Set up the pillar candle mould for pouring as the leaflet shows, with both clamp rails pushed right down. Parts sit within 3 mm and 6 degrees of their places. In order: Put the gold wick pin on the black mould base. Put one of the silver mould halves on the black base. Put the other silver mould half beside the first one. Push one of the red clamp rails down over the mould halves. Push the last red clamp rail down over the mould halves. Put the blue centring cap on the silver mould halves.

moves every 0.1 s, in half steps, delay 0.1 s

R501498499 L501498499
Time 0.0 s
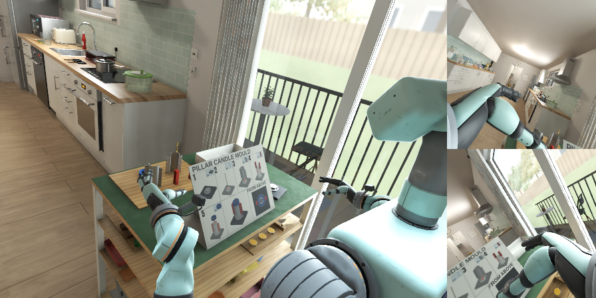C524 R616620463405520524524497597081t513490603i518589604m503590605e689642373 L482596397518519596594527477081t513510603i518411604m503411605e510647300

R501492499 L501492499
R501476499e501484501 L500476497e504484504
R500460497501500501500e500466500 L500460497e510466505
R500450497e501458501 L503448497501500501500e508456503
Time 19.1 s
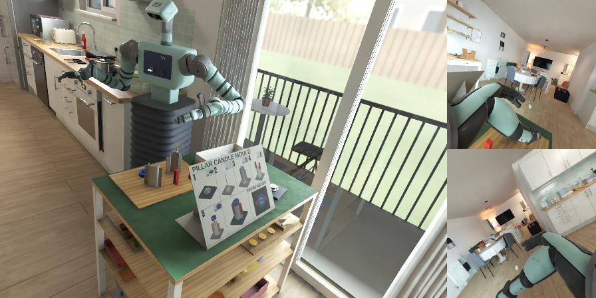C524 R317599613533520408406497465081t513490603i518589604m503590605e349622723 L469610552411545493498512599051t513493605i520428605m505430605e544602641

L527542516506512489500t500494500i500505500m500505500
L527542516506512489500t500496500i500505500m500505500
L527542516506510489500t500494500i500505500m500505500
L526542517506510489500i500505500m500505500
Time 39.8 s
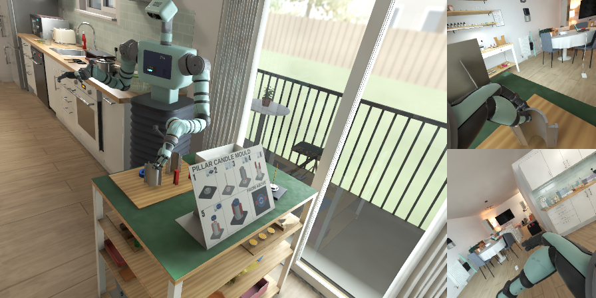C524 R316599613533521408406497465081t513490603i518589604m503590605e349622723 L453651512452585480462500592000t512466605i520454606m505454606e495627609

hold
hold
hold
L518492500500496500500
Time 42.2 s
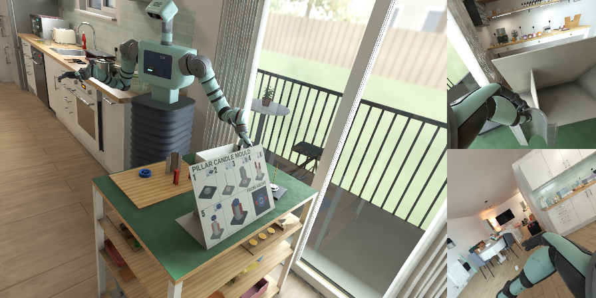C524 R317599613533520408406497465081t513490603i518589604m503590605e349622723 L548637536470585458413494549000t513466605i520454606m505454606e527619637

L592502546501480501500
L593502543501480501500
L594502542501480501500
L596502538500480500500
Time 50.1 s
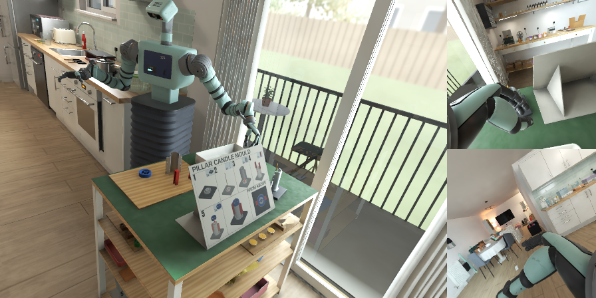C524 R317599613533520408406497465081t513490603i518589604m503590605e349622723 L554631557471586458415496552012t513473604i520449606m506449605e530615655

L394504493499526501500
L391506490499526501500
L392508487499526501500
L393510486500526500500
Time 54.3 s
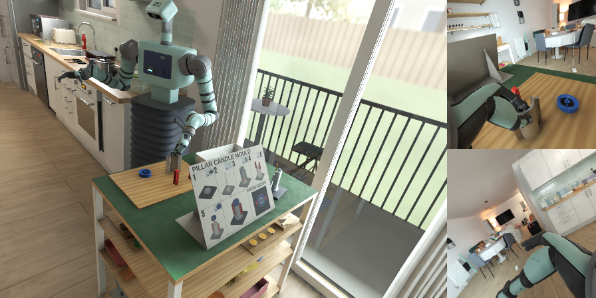C524 R317599613533520408406497465081t513490603i518589604m503590605e349622723 L467654552451586484469501595002t513470605i521455606m506455606e506630651

hold
Lt501491498i500501500m499505499
Lt501492498
hold
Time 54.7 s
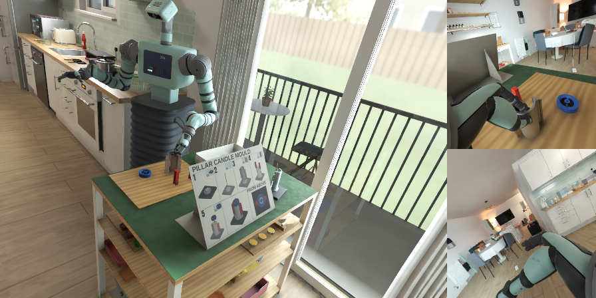C524 R317599613533520408406497465081t513490603i518589604m503590605e349622723 L467654552451586484469501595001t512470605i519458606m505455605e506630651

hold
L500488500i500503499
L500478500
L501474499
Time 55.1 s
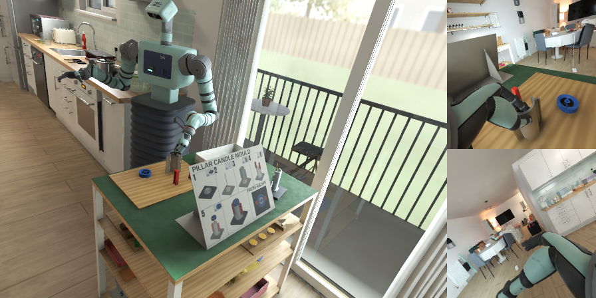C524 R317599613533520408406497465081t513490603i518589604m503590605e349622723 L467653553451586484469501595001t513469605i520456606m505455606e506630651

L501476499
L500484500
hold
hold
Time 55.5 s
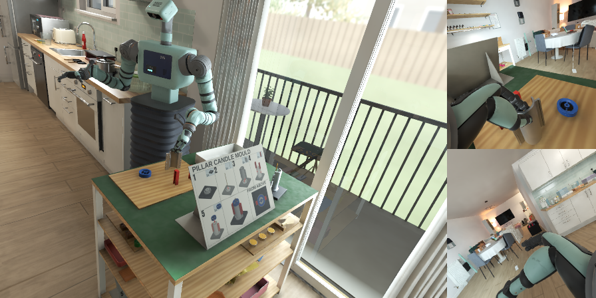C524 R317599613533520408406497465081t513490603i518589604m503590605e349622723 L467649552451586484469501595001t513469605i521456606m505456606e506630650

L511486506499498501500
L526470514499494501500
L544454522499492499500
L559446527499492499500
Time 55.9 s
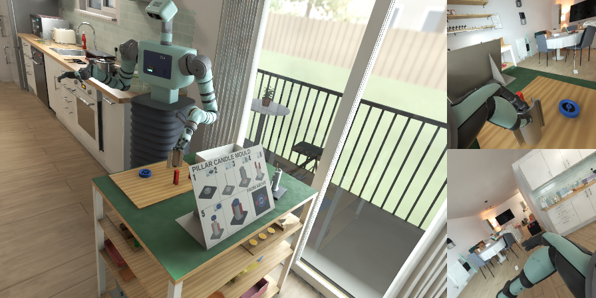C524 R317599613533520408406497465081t513490603i518589604m503590605e349622723 L470646554451585482467501594001t513469605i521456606m505456606e508629651

L574444525497490500500
L587448519497488500500
L594458509497488500500
L598468498499488499500
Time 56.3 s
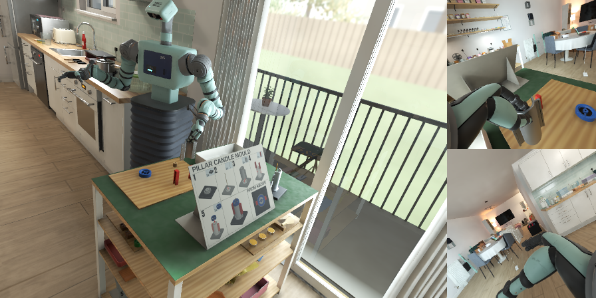C524 R317599613533520408406497465081t513490603i518589604m503590605e349622723 L486635559453585477460503592001t513469605i521456606m505456606e517624657

L601476490497488497500
L603484486496488498500i498504498
L604490484497488497500e528478504
L601494484497488497500
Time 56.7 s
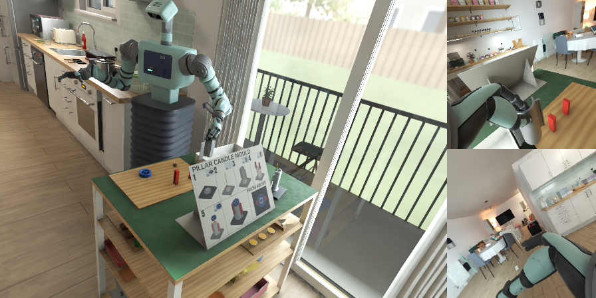C524 R317599613533520408406497465081t513490603i518589604m503590605e349622723 L508630557456585471452505588001t513469605i521456606m505456606e527617660

L601498484497488497500
L603502483497488497500
L601508484497486497500
L600512486497486497500
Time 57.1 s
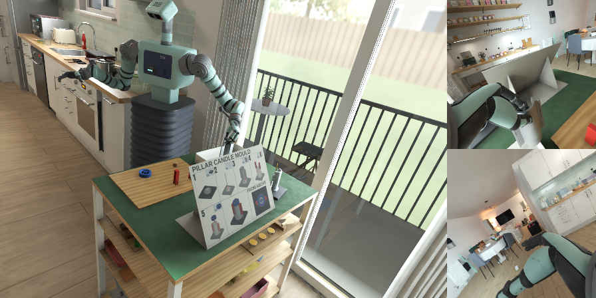C524 R317599613533520408406497465081t513490603i518589604m503590605e349622723 L531629553460585466445507583001t513469605i520456606m505456606e533612659

L600518486497488497500e510496481
L598522487497488497500e506500476
L597526488497486497500
L597532491497486497500
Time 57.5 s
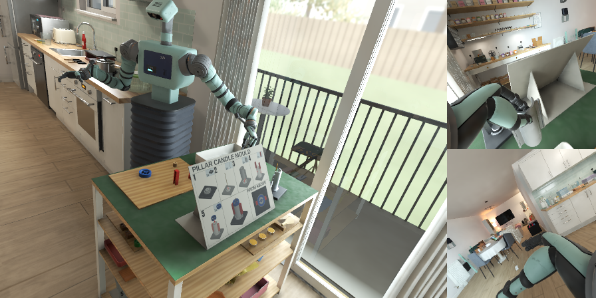C524 R317599613533520408406497465081t513490603i518589604m503590605e349622723 L554633550464585461438509578001t513469605i520456606m505456606e536610655

L595534492499488496500
L594536494499488496500
L585536493499488496500
L574532493499490496500
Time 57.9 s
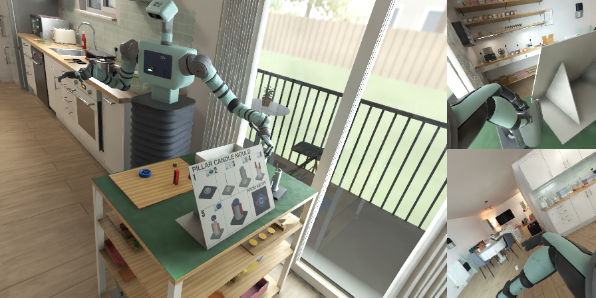C524 R317599613533520408406497465081t513490603i518589604m503590605e349622723 L576641548468584457431511572001t513469605i520456606m505456606e538608648

L552524489
L529516487500496497500
L510508491t499493498i500503499m500503498
hold
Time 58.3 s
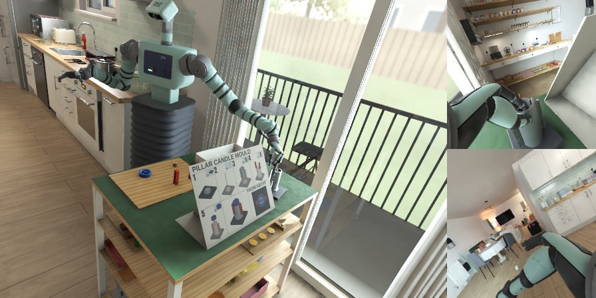C524 R317599613533521408406497465081t513490603i518589604m503590605e349622723 L589647545471584455428513569001t513469605i520456606m505456606e540607639

hold
hold
hold
hold
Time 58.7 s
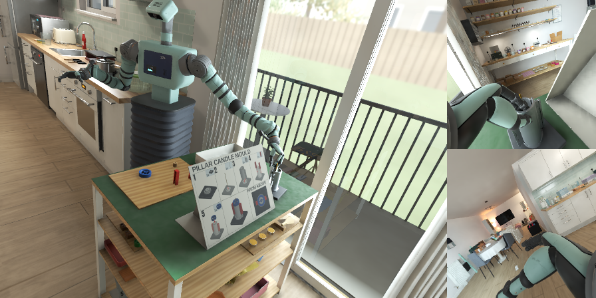C524 R317599613533520408406497465081t513490603i518589604m503590605e349622723 L589648545472585455428513568001t512469605i520456606m505456606e539607638

hold
L496496501
hold
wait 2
L500498497497500500500
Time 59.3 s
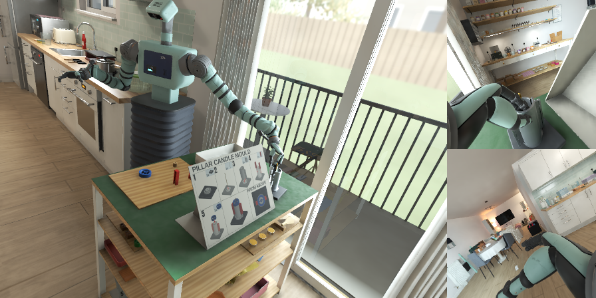C524 R317599613533521408406497465081t513490603i518589604m503590605e349622723 L589648545472585455428513568001t512469605i520456606m505456606e539607638

L502502496
L503500495
L506496492499498499500
L509496492500496500500
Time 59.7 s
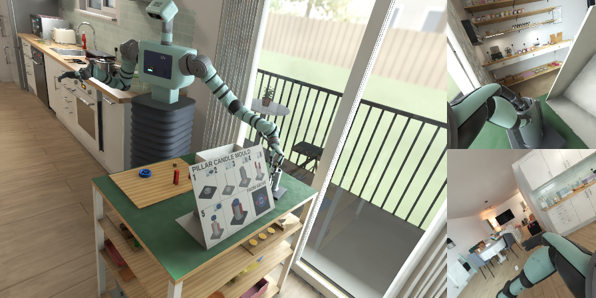C524 R317599613533521408406497465081t513490603i518589604m503590605e349622723 L589649544472584454428514568001t512469605i520456606m505456606e539608637

L509496495
L504498496
L500502497t501492498i499504499
L497506500500500500500
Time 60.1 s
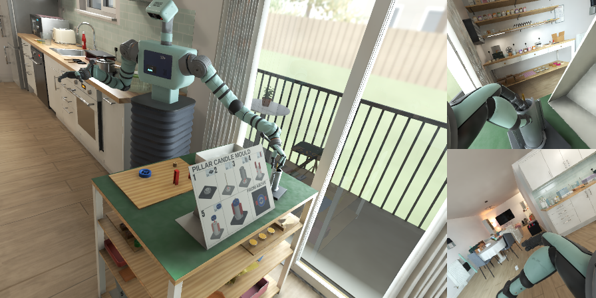C524 R317599613533521408406497465081t513490603i518589604m503590605e349622723 L591649543473584453427513567001t512469605i520456606m505456606e539607634

L499508501501500501500
L499506501503502503500
L497504500504504504500
L497502500
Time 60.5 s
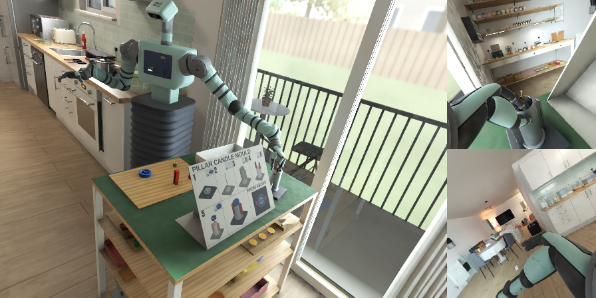C524 R317599613533521408406497465081t513490603i518589604m503590605e349622723 L591651543471584454427512567001t513469605i520456606m505455606e539607633

hold
hold
Lt500496499i499502499m500502499
Lt500501500i500501500m500501500
Li500499500m500499500
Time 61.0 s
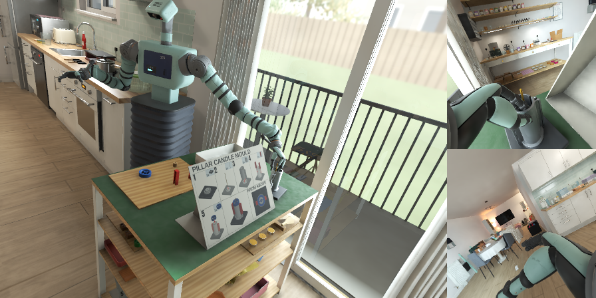C524 R317599613533520408406497465081t513490603i518589604m503590605e349622723 L591652543469584455428510568001t513469605i520456606m506455606e539607632

Lt500502500i500498500m500498500
Lt500502500i500497500m500497500
Lt500503500i500495500m500497500
Lt500504499i501490499m500494499
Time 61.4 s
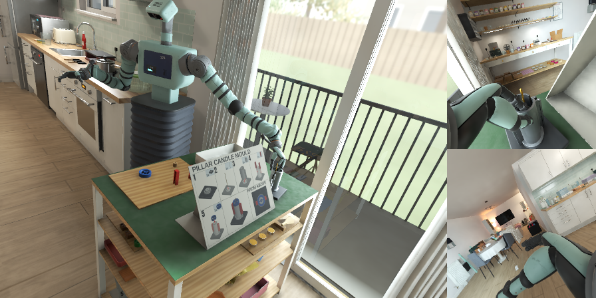C524 R317599613533520408406497465081t513490603i518589604m503590605e349622723 L591652543470584456428510568005t513472605i520456606m506453606e539607632

L497496500t500502499i500491500m500496499
Lt500499500i500493500
Lt500498500i500499499
Li500501499
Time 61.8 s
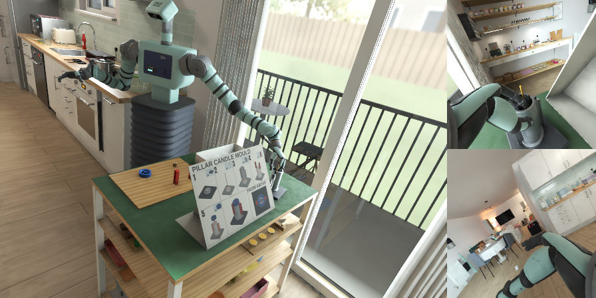C524 R317599613533521408406497465081t513490603i518589604m503590605e349622723 L591652543470584456428510568013t513474605i520447606m506448605e539607632

hold
hold
L499478499m500501500
L500456500
L499438501
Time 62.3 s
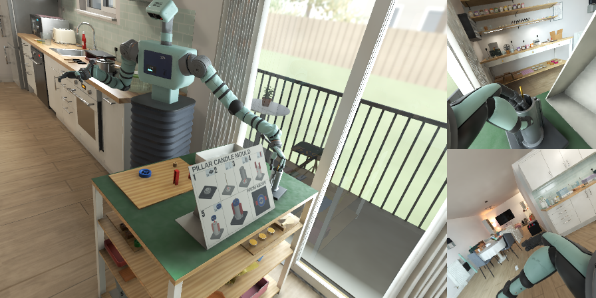C524 R317599613533521408406497465081t513490603i518589604m503590605e349622723 L591650543470584455428510568011t513473604i520449605m506448605e540606632

L497430500
L496442501500504503500
L491458502501508501500m500499500
L483474508500516500500
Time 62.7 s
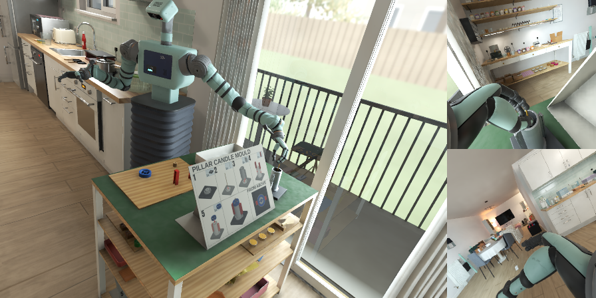C524 R317599613533520408406497465081t513490603i518589604m503590605e349622723 L591638543469584456428510569011t513473604i520449605m506449605e544602637

L475484511501524499500t500501500i500499500
L467488514503530500500
L461490516503536500500i500499500m500499500
L458492519504538499500
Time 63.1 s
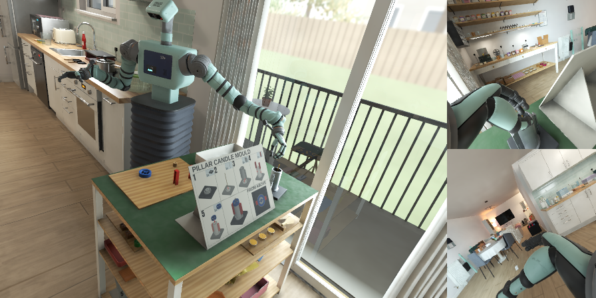C524 R317599613533521408406497465081t513490603i518589604m503590605e349622723 L586634546462585463441509580012t513473605i520448605m506448605e545600639

L458492519504540499500t500501500i500499500
L458490516504540499500
L458490513504538499500t500501500i500499500m500499500
L455492513503538500500
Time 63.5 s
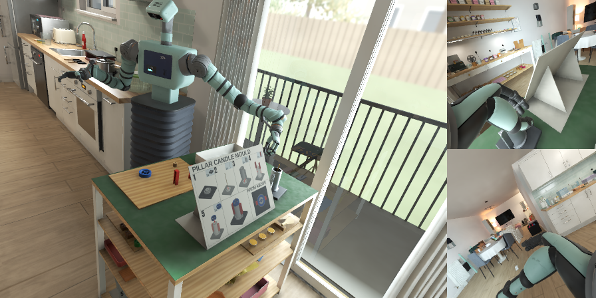C524 R317599613533520408406497465081t513490603i518589604m503590605e349622723 L577633550455586477466507594014t513474605i520447605m506447605e546599640

L454494512504540499500t500501500i500499500m500499500
L454494509503540497500
L453494507503538497500t500501500i500499500m500499500
L452494506503538497500
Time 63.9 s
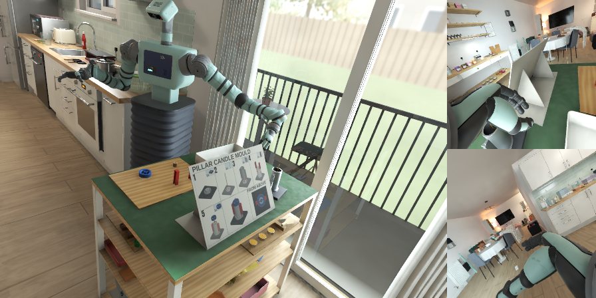C524 R317599613533520408406497465081t513490603i518589604m503590605e349622723 L568632553452588493495505600016t513475605i520446605m506446605e547597638

L452496503504538499500t500501500i500499500m500499500e498500477
L452496500503538497500e499500474
L450496499503538497500t500501500i500499500m500499500
L451496496503540497500
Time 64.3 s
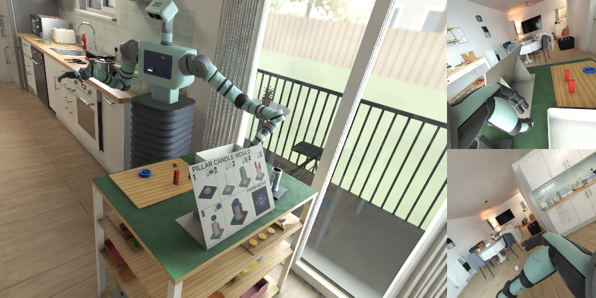C524 R317599613533521408406497465081t513490603i518589604m503590605e349622723 L557632555454589508523503597018t512476605i520445605m506445605e546597634

L451498493502538496500t500501500i500499500m500499500
L451498493500538497500
L451500493500538497500t500501500i500499500m500499500
L451500493502538496500
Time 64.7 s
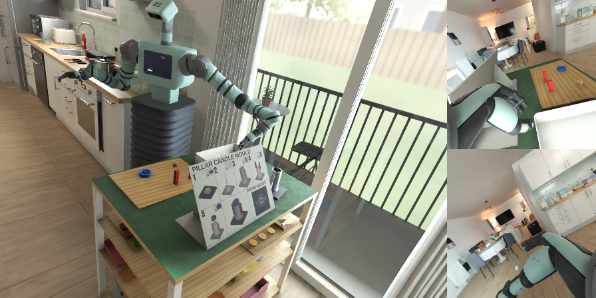C524 R317599613533521408406497465081t513490603i518589604m503590605e349622723 L547632554461590522550501586020t512477605i520444605m506445605e546596629

L452500492502538496500t500501500i500499500m500499500
L451502490500538497500
L451502490500538497500t500501500i500499500m500499500
L451502490499536496500
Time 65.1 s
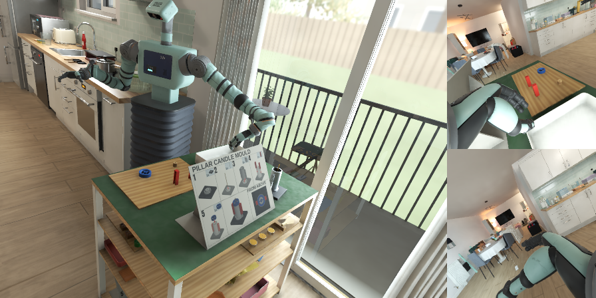C524 R317599613533521408406497465081t513490603i518589604m503590605e349622723 L537634553472590532573498568022t512478605i520443605m506444605e545595621

L451504490499536496500t500501500i500499500m500499500
L452504489499538496500
L452504489499538496500t501501500i500499500m500499500
L452506489497538497500
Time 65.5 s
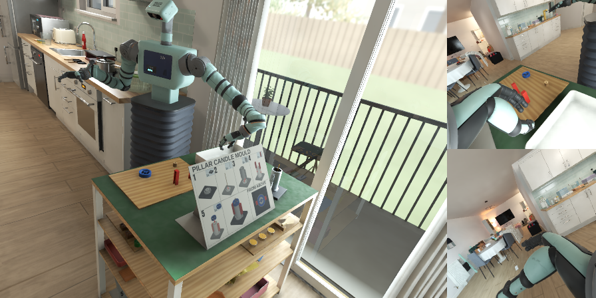C524 R317599613533521408406497465081t513490603i518589604m503590605e349622723 L527635551485591538589496544023t512478604i520443605m506443605e542594613

L455508489497536497500t500502500i500499500m500499500
L455510489497536497500t500501500e472510460
L455510489497538497500t500501500i500499500e470512460
L454510488497538497500
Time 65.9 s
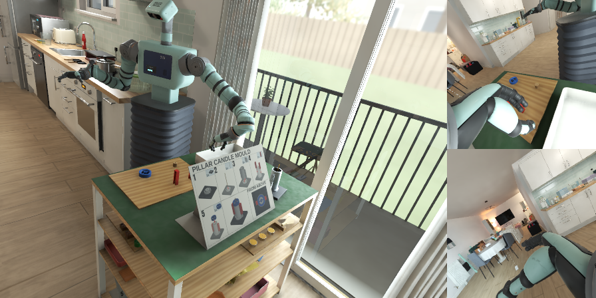C524 R317599613533521408406497465081t513490603i518589604m503590605e349622723 L518638549499592539598494517026t513480605i520442605m506442605e537596605

L454512488497536497500t500501500i500499500m500499500
L455512489497536497500
L458514489496538498500t500501500i500499500m500499500
L458514489496538498500t500501500
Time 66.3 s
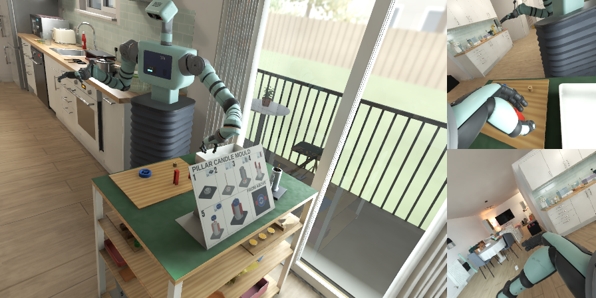C524 R317599613533521408406497465081t513490603i518589604m503590605e349622723 L508641546512593536599492489027t513480604i520441605m506441605e530597596

L457514488496538498500t500502500i500499500m500499500
L457514488496538498500t500501500e468496467
L458514489496536498500t500501500i500499500m500499500e472490469
L459514491496536498500e469494471
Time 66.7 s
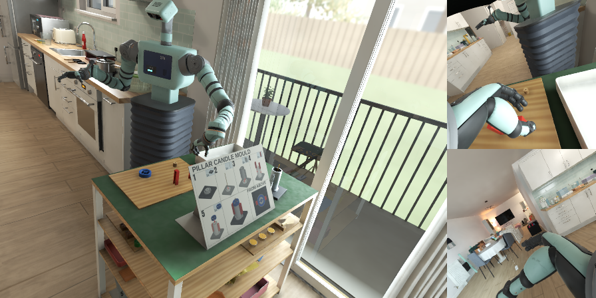C524 R317599613533521408406497465081t513490603i518589604m503590605e349622723 L499645543522593528591490461029t512482604i520440605m506440605e522597589

L459516491496536498500t500501500m499499500e465496473
L462514491494534500500e467500476
L468512491496530501500m500499500
L476508494497524500500
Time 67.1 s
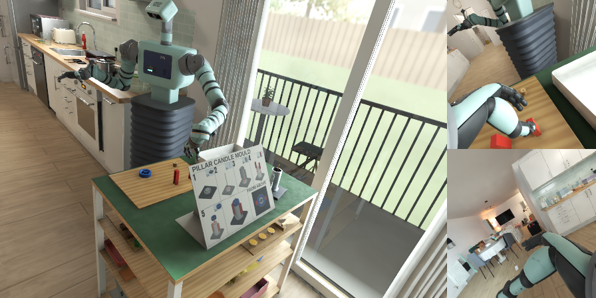C524 R317599613533521408406497465081t513490603i518589604m503590605e349622723 L491649540530594518577488438031t512482604i520439605m505439605e515596583

L483502496497516500500
L492500500
hold
hold
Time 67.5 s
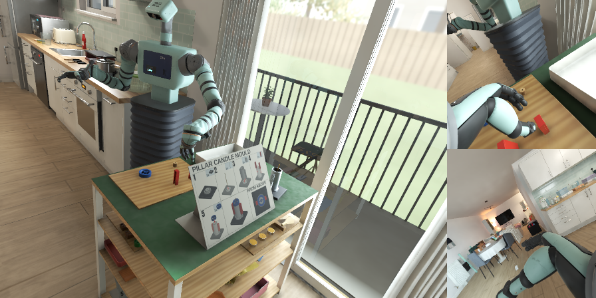C524 R316599613533521408406497465081t513490603i518589604m503590605e349622723 L487651538531594513569487429031t512482604i520439605m506438605e510597581

hold
hold
L503496503
hold
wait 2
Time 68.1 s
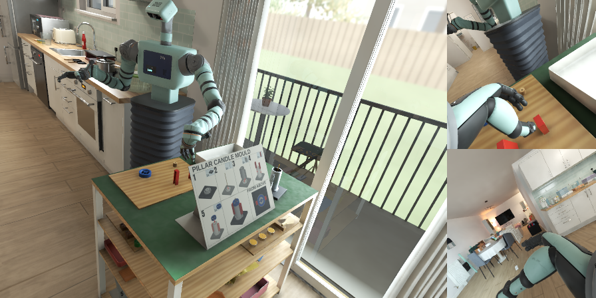C524 R317599613533521408406497465081t513490603i518589604m503590605e349622723 L487651538531594513569487429031t512482604i520439605m506438605e511597581

L507512502501500499500
L513526502
L514532504
L512532505500502500500
